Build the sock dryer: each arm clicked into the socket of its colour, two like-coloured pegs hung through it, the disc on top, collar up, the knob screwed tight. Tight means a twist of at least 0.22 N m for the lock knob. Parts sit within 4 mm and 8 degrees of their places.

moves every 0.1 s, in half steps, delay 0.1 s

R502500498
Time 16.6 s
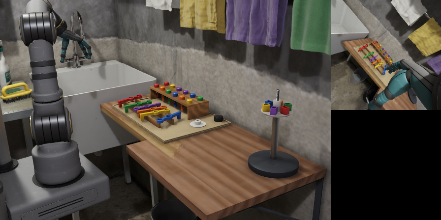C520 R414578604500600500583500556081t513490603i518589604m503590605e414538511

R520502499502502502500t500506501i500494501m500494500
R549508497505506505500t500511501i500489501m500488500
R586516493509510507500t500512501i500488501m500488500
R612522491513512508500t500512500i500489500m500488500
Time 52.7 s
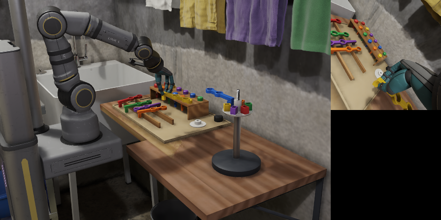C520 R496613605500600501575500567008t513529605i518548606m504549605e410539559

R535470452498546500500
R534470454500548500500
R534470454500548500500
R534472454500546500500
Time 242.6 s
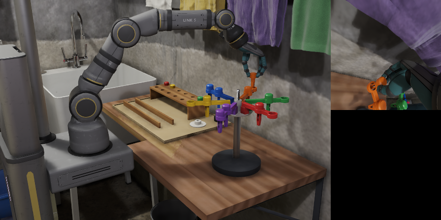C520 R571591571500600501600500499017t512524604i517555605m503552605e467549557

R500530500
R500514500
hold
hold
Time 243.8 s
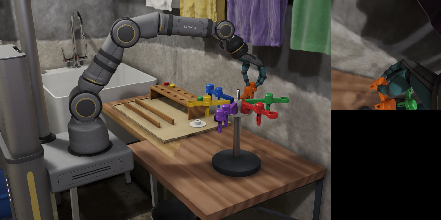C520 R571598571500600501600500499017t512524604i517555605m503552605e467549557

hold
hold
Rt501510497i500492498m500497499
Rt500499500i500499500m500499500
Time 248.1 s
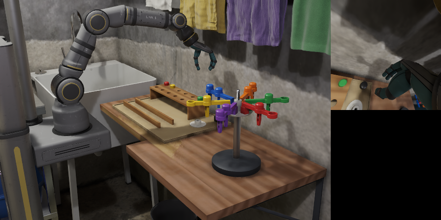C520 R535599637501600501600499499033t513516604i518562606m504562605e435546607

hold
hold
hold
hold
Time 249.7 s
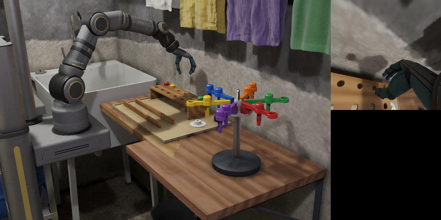C520 R517614677500600500600500499033t513516604i518562606m504562605e432550623

R449542612
R449544608
R452548601
R466558574
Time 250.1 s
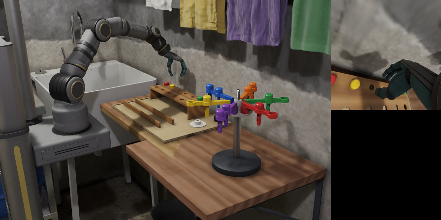C520 R508621697500600500600500499033t513516604i518562606m504562605e432558634

R480562542
R494546515
hold
hold
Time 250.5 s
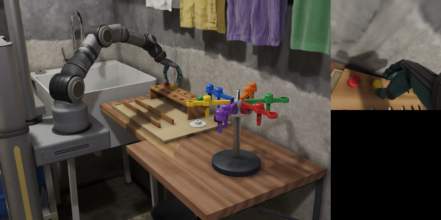C520 R504631705500600500600500499033t513516604i518562606m504562605e432565641

hold
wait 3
R503498496
hold
hold
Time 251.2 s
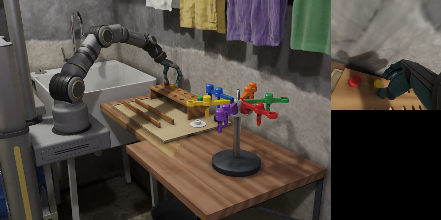C520 R504631705500600500600500499033t513516604i518562606m504562605e432565641

hold
R500510498
R500522500
R500530500
R500530502
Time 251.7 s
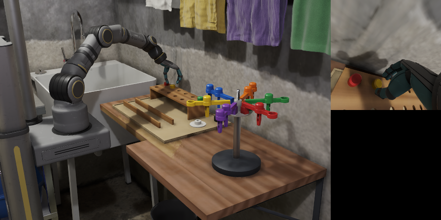C520 R504633704500600500600500499033t513516604i518562606m504562605e432565641

R500522500
hold
R502502498
hold
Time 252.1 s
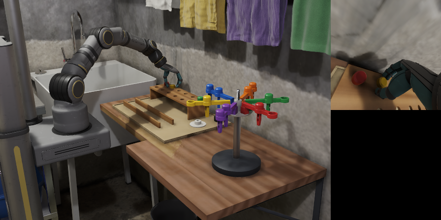C520 R504637705500600500600500499033t513516604i518562606m504562605e433567642

hold
Rt500503500i500496500m500497500
Rt500505500i500494500m500495500
Rt500505500i500493500m500495500
Rt500504500i500493500m500495500
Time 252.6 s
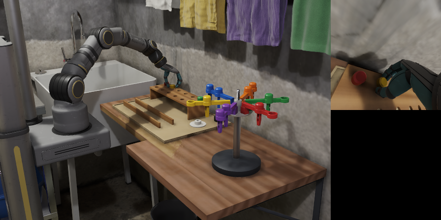C520 R504637705500600500600500499026t513519604i518558606m504558605e433567642

Rt500504500i500493499m500495500
Rt500499500i500498499m500495500
Rm500495500
Rm500495500
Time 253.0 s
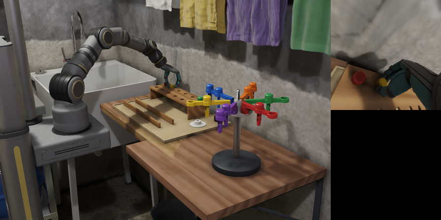C520 R504637705500600500600500499021t513520605i518554606m504553605e433567642

Rt500503500i500499500m500500499
Rt501511498i500494499m500499499
Rt501519495i500490497m500496498
Rt501518495i499489496m500494498
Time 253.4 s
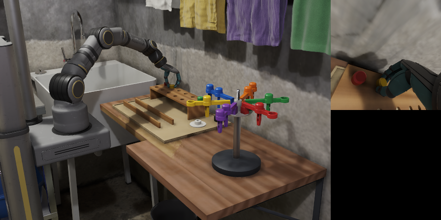C520 R504637705500600500600500499019t513521605i518553605m504552605e433567642

R500494498t501513497i499491497m500495498
R500472498i499491497
R500444498t501513496
R500418498
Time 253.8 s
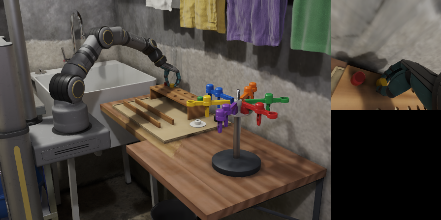C520 R504635705500600500600500499018t513522604i518553605m503551605e433567642

R503404494
R512412467500504500500
R525426435500508500500
R537446404500512500500
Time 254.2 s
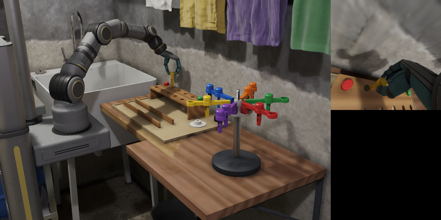C520 R505619702500600500600500498018t513522604i518553605m503551605e432562639

R543458389500512500500
R544466381500514500500t500514496i500490497
R545470377500514500500t501516495i500489496m501494497
R547470379500516500500t501518494i499488495
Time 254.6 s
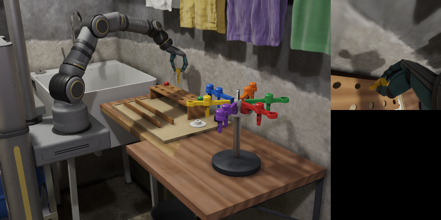C520 R513612683500600500599500490018t513522604i518553605m503552605e431553629

R547470379500516500500t501519494i499487495m500493497
R545470379498516500500
R543470379498514502500t501517495i499489496m500494498
R539468378500514502500t501515496i499491497m501495498
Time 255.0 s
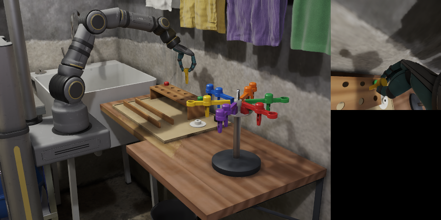C520 R521607661500600500598500481017t512522604i518552605m503551605e430548620

R535468378500514500500t501513497i499492498
R529468377500516500500
R525468374498516500500i499491497m500495498
R519468373498516500500t502515496
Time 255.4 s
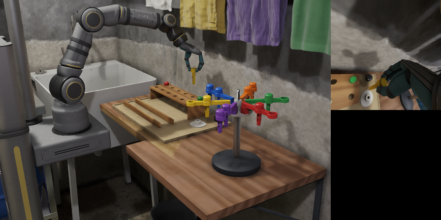C520 R527601640500600500596500472018t512521604i518552605m504551605e430545613

R515468373500516500500t502514496
R509468372500516500500t502515496
R505468372500516500500t501514496
R499470373500514500500t501515496
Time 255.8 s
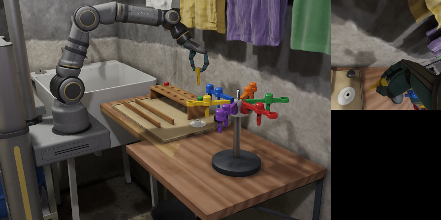C520 R529595617500600500593500463018t513521604i518552605m503551605e428543606

R495468374500514500500
R491468374500514500500
R487468373498516500500
R481470374498516502500
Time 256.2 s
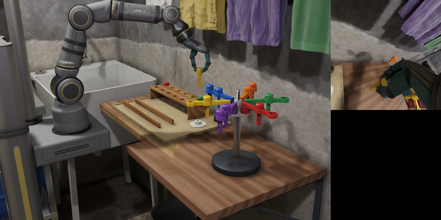C520 R528590594500600500589500455018t513522604i517552605m503551605e425541601

R476470376498516502500
R474470375500514500500
R472470375500514500500
R472470375500514500500
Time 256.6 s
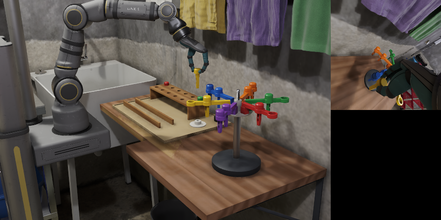C520 R524584572500600500585500447018t513522604i517552605m503551605e423540597

R472470377500516500500
R474470377500516500500t501514497
R476474382498514500500
R479494402498512500500t501515496i500490497
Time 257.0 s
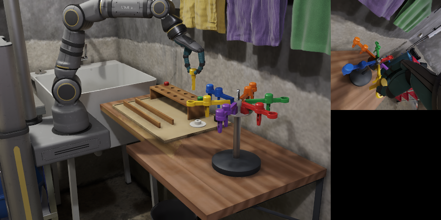C520 R519579550500600500579500439018t513521604i517552605m503551605e424540593

R485514431498508500500t500514496i500491497
R493518463
R498510484500502500500
R501504496
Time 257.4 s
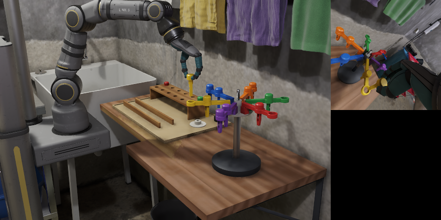C520 R516581538500600500576500435018t512522604i518552605m503551605e426541591

Rt501514496
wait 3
R502500502
R501500504
hold
hold
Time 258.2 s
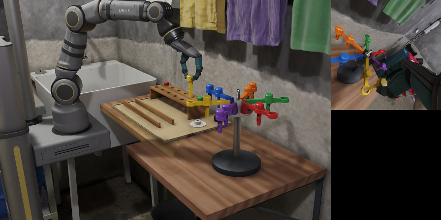C520 R516581538500600500576500435018t512522604i518552605m503551605e426541591

hold
R500514502502500498500
R499528504
R497544504502500498500
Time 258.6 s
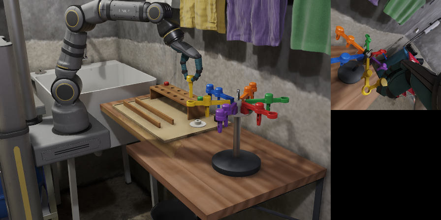C520 R516582539501600500576500435018t512522604i518552605m503551605e426541591

R500554502
R500560500
R502558500
R502548500
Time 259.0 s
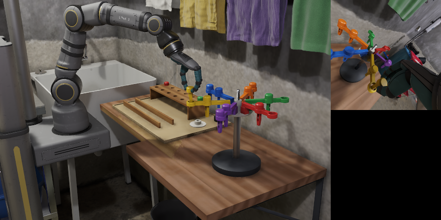C520 R516592539501600501576500435018t512522604i518552605m503551605e425541591

R502538502t502514497
R500522502
R500510500
R500502500
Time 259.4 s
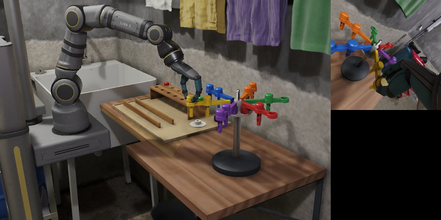C520 R516598539501600501576500435018t513522605i518552605m503551605e426541592

hold
hold
Rt501507498i499495498m500498499
Rt500500499i500499500m500499500
Rt500499500i500501500m500501500
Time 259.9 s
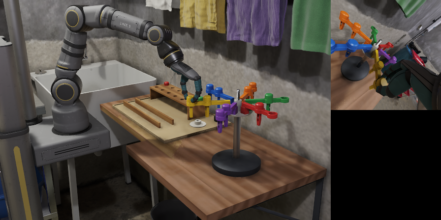C520 R516598539501600501576500435019t513521605i518553605m503551605e426541592

Rt500499500i500502500m500502500
Rt500499500i500502500m500503500
Rt500498500i500503500m500503500
Rt500495500i500507500m500509500
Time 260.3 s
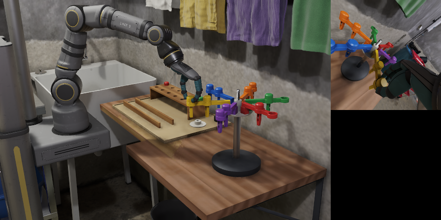C520 R516598539501600501576500435023t513519605i518555605m503554605e426541592

Rt500497500i500507500
Rt500499500
hold
R502498500
hold
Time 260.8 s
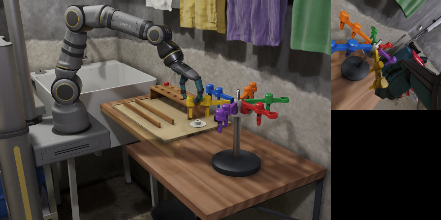C520 R516598539501600501576500435034t513516605i518562605m503562605e426541592

R502484502
R501462508500498500500
R501456534500494500500
R502476575500486500500
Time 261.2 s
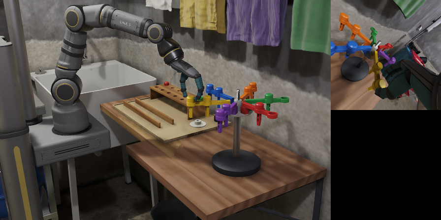C520 R516595540501600501576500435034t513516605i518562605m503562605e426541592

R505502612500478500500
R505518630500474500500
R506524634500474500500
R506524634500474502500
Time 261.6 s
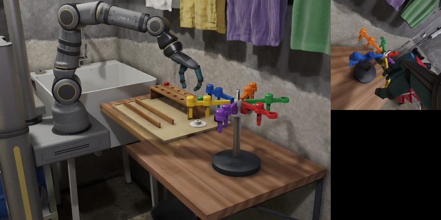C520 R517594556501600501583499444034t513516605i518562605m503562605e419539593

R506524634500474502500
R506524634502474500500
R504524634502474500500
R502526633500474500500
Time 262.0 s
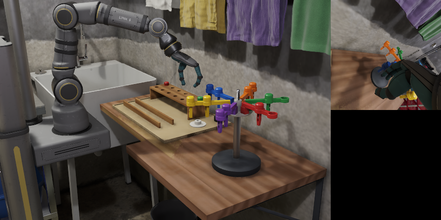C520 R518598580501600501591499458034t513516605i518562605m503562605e415538594

R500524633500474500500
R500524633500474500500
R498524633502474500500
R494526632500474502500
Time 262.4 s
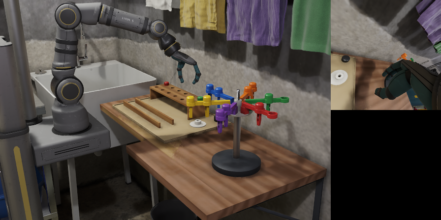C520 R518602603501600501596499473034t513516605i518562605m503562605e416538596

R492526632500474500500
R488524632500474500500
R486524631502474500500
R484524633502474500500
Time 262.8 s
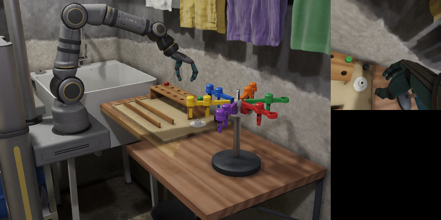C520 R516607627501600500599500489034t513516605i518562605m503562605e419539601

R482526633500474500500
R480524631500474500500
R478524630500474500500
R474524630500474500500
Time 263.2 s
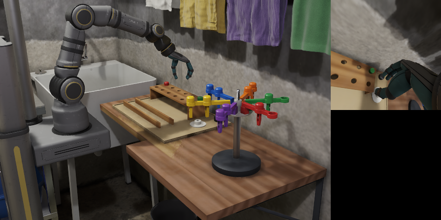C520 R513611651500600500600500505034t513516605i518562605m503562605e423541607

R472524629500474500500
R470524629502474500500
R470524629502474500500
R469524627502474500500
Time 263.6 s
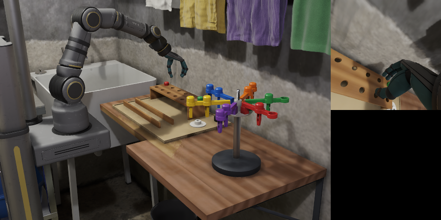C520 R508616674500600500598500521034t513516605i518562605m503562605e427545616

R469524627500472500500
R469524627500474500500
R469526627500474500500
R469528625502474500500
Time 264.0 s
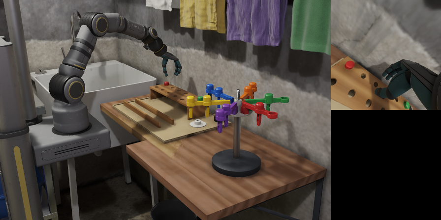C520 R502620697500600499593500536034t513516605i518562605m503562605e432552626

R474538601502478500500
R483554568502486498500
R493552533
R498534512
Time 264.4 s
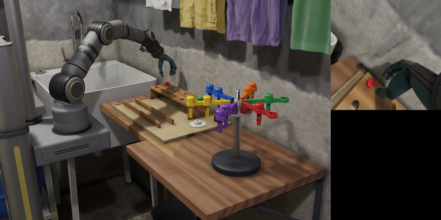C520 R497627716500600500588500548034t513516605i518562605m503562605e435562636

hold
hold
hold
hold
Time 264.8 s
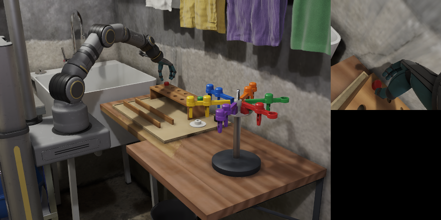C520 R497631718500600500587500549034t513516605i518562605m503562605e435564638

hold
hold
R501498496
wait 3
R500510498500498502500
R500520498
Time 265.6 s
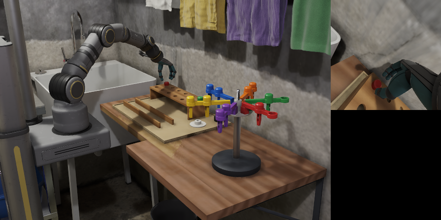C520 R497631717500600500587500549034t513516605i518562605m503562605e435563638

R502530500
R502530500
R502522500
hold
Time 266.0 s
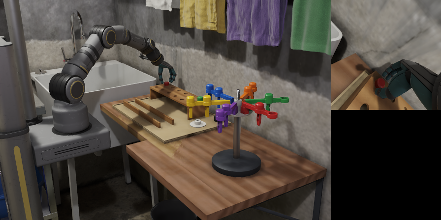C520 R497636717500600500587500550034t513516605i518562605m503562605e436565639

R500502498
hold
hold
Rt500504500i499497500m500497500
Rt500506500i499495500m500495500
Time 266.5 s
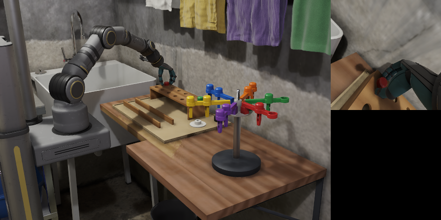C520 R497637717500600500587500550034t513516605i518562605m503562605e436565639

Rt500506500i500495500m500495500
Rt500505500i500495500m500495500
Rt500504500i500495500m500495500
Rt500499500i500499500m500495500
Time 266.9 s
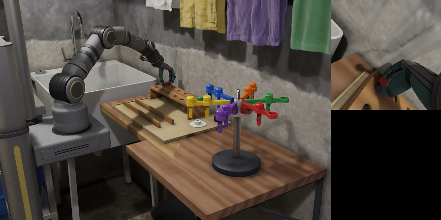C520 R497637717500600500587500550022t513522605i518557606m503556605e436565639

Rm500495500
Rt501508498i500494499m500499499
Rt501516495i500490497m500498498
Rt501515496i500492498
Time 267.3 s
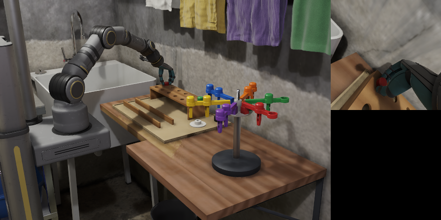C520 R497637717500600500587500550020t513522605i518555606m503554605e436565639

R500494498t501515496i499491497m501497499
R500472498i499490497m501496499
R502446498
R502420498
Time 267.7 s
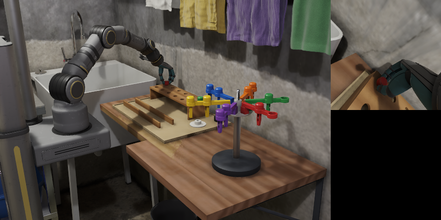C520 R497634717500600500587500550018t513524604i518555605m504554605e436565639

R503408494
R508410469
R515422437
R520440408
